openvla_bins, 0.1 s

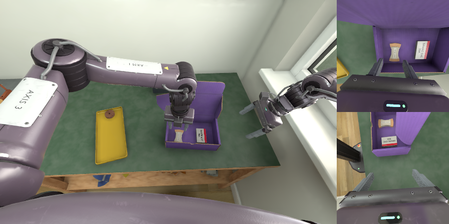R 335 50 628, -46 49 74, 7 -81 58, 110. L 43 67 649, 0 57 82, 99 13 -10, 56. Base. Head 6 54. Camera 675, 0 -58 -81

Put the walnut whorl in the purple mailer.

128 128 128 128 128 128 255 119 126 127 127 135 138 130 128 128 128 128 128
